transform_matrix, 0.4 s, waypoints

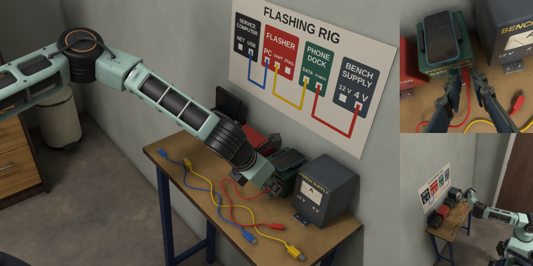R 731 -107 54, 58 8 -81, 14 -99 0, 23. Camera 244 -634 745, 37 71 -60, 88 -47 0
matrix: 0.803 0.138 0.580 0.731 0.109 -0.990 0.085 -0.107 0.586 -0.005 -0.810 0.054; gripper: 0.023

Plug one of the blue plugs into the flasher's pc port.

matrix: 0.785 -0.260 0.562 0.674 -0.213 -0.966 -0.149 -0.118 0.581 -0.003 -0.814 0.099; gripper: 0.027
